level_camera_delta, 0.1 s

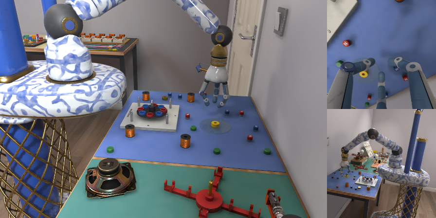R 202 412 920, -1 100 -1, 98 1 21, 35, tips 0 -26 146, 22 13 146, -22 13 147. Base. Camera 471, 1 44 90, 100 -1 0

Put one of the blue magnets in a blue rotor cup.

R541513505502500499501t500500500i500500500m500500500
